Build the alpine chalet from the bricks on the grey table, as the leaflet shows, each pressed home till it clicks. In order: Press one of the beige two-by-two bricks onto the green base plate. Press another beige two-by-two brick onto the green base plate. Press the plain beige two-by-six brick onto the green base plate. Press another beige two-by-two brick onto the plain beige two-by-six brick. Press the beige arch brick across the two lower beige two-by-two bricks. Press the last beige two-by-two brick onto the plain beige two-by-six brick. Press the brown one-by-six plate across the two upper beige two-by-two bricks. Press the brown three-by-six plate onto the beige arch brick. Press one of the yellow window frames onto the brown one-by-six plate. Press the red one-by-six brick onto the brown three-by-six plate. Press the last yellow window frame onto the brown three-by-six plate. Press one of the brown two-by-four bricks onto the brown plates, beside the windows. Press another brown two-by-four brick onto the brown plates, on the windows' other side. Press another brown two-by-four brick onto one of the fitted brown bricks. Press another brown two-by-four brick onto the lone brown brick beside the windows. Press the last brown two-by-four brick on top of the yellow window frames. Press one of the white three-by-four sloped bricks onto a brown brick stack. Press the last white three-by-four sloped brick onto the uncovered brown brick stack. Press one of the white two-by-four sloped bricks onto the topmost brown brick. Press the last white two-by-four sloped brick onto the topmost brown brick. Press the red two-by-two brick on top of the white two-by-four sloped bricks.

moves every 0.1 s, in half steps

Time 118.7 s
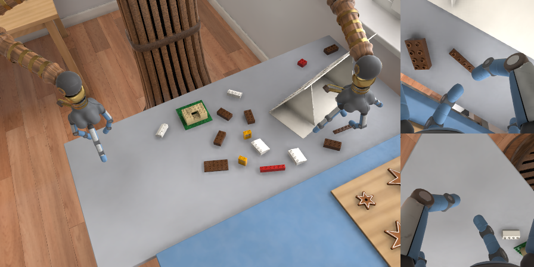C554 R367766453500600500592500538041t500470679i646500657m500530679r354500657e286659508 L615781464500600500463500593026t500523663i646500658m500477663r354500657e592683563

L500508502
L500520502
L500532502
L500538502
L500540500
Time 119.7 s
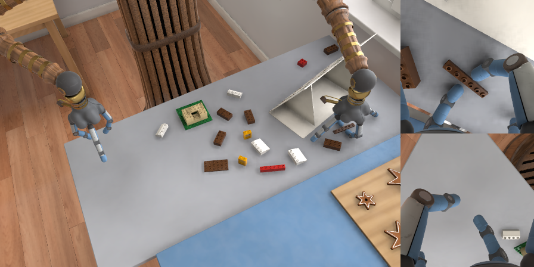C554 R367766453500600500592500538041t500470679i646500657m500530679r354500657e286659508 L615797464500600500463500593026t500523662i646500658m500477662r354500657e587689558

hold
hold
Lt500497500m500503500
Lt500495500m500504500
Lm500504500
Lt500496500m500504500
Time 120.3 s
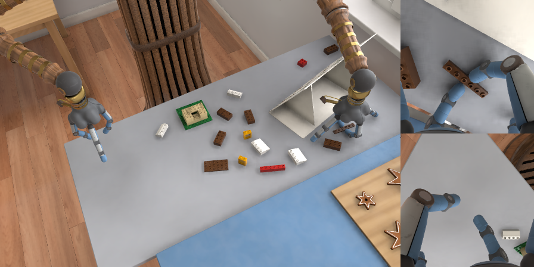C554 R367766453500600500592500538041t500470679i646500657m500530679r354500657e286659508 L615797464500600500463500593017t500518662i646500658m500481662r354500657e587689558

Lt500496500m500504500
Lt500496500m500504500
Lt500496500m500504500
Lt500500499m500501499
Lt500498498i496500503m500504497r504500504
Li493500506m500504496r507500506
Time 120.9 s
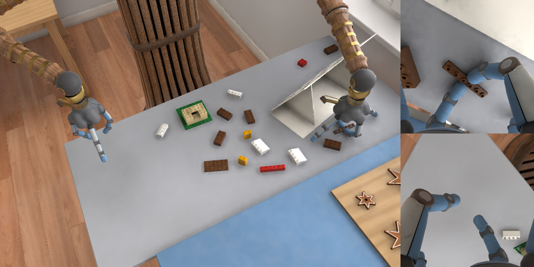C554 R367766453500600500592500538041t500470679i646500657m500530679r354500657e286659508 L615796464500600500463500593011t500515662i645500658m500484662r355500658e587689558

L500498502t500497498i492500506r507500506
L500492504i492500506m500504498r508500506
L500486504i492500506r508500506
L500482502t500498499i492500505r508500506
L500478500i492500505r508500505
